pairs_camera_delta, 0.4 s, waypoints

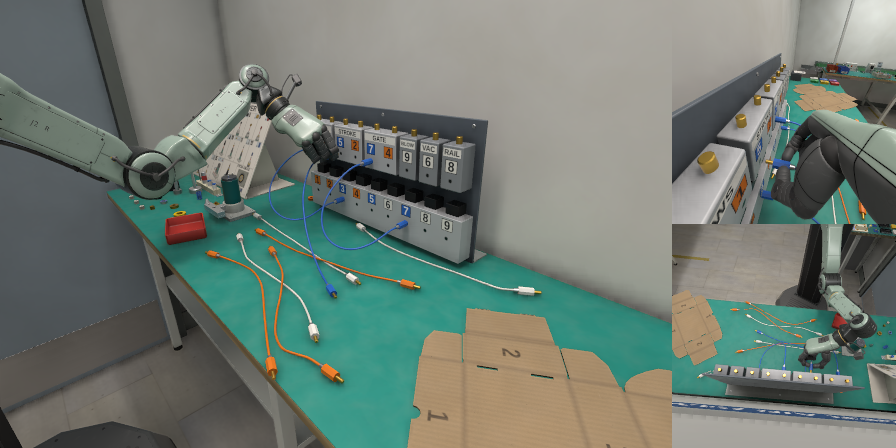R -16 -164 1012, 47 66 58, 52 33 -79, 1, tips 22 40 128, 25 68 130, 8 54 76, -14 51 67. Base. Camera 1194, -5 -91 -41

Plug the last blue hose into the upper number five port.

position x=+5 y=-1 z=+5 rotation rx=+0.2 ry=+0.2 rz=-0.4 grip=-1 thumb thumb_x=+1 thumb_y=+11 thumb_z=-5 index index_x=+2 index_y=-11 index_z=-5 middle middle_x=+0 middle_y=+0 middle_z=-1 ring ring_x=+0 ring_y=+0 ring_z=+1 | base forward=+0 left=+0 turn_left=+0.0
